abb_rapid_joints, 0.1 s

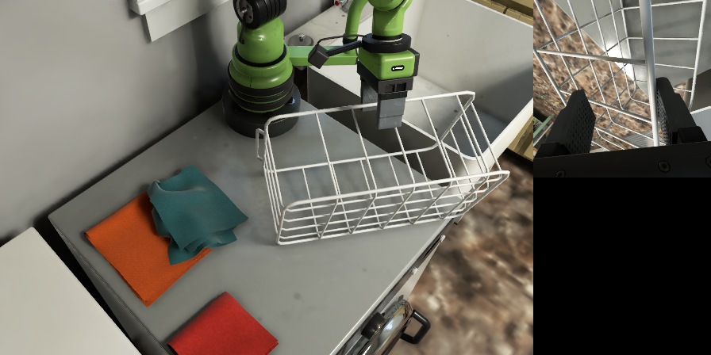R joints -42 16 113 -29 42 127, 256 189 241, 33 5 -94, -93 -15 -34, 59. Camera 787 1 752, -62 1 -79, 2 100 0
MoveAbsJ [-42.5,16.0,113.1,-29.4,41.7,126.5], vmax, fine, tool0;
g_MoveTo 58.9;

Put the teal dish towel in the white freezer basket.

MoveAbsJ [-42.7,15.7,113.8,-31.7,39.7,129.7], vmax, fine, tool0;
g_MoveTo 55.9;
